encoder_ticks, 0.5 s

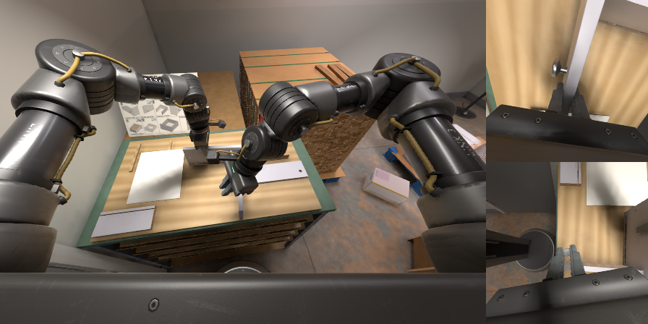R joints 95 11 -90 126 -61 -5 94, 357 54 1086, -4 47 -88, 93 34 14, 12. L joints 101 12 -126 78 -59 18 -109, 601 162 977, 0 0 -100, -100 -6 0, 16. Torso joints 824. Base. Head 0 52. Camera 126 0 1512, 61 0 -79, 0 -100 0
3134,2170,1025,3487,1349,1986,3116,12,3197,2181,619,2930,1374,2248,803,16,824,0,0,2048,2048,2640

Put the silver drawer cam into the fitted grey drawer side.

3080,2344,1067,3474,1447,2080,2461,0,3197,2181,619,2931,1375,2247,803,0,825,0,0,2048,2048,2640
